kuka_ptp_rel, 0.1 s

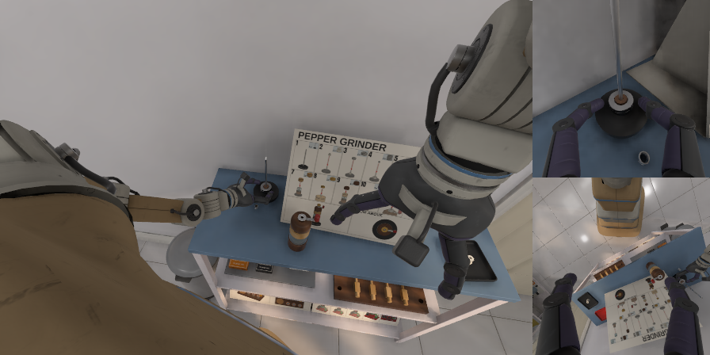R joints 122 -14 -90 87 -84 31 103, 283 29 406, 0 0 -100, 0 100 0, 126, tips 0 -74 146, 0 74 147. L joints 7 41 -48 65 19 2 143, 470 412 37, 88 -8 -46, -9 -100 0, 50, tips 0 33 146, 0 -33 147. Torso joints 626. Base. Head 41 49. Camera 74 55 712, 49 43 -76, 66 -75 0

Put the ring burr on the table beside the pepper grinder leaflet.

L: PTP_REL {A1 0.16, A2 -0.05, A3 0.05, A4 -0.25, A5 -0.15, A6 0.14, A7 0.03}
L: GRIP(40.9)
L: SET_thumb({thumb_x 0.0, thumb_y -1.0, thumb_z 0.0})
L: SET_index({index_x 0.0, index_y 0.9, index_z 0.0})
